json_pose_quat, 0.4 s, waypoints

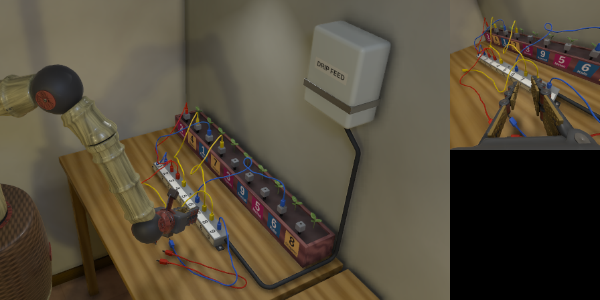R 628 -85 126, 55 67 -51, 77 -64 0, 30. Base. Camera 344 -1210 1141, 28 78 -56, 95 -31 3
{"arm": {"position": [0.628, -0.085, 0.126], "rotation": [0.212, -0.785, -0.370, -0.450], "gripper": 0.030}, "base": [0.000, 0.000, 0.000]}

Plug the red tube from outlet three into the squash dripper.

{"arm": {"position": [0.593, -0.070, 0.141], "rotation": [0.148, -0.785, -0.566, -0.200], "gripper": 0.051}, "base": [0.000, 0.000, -0.001]}
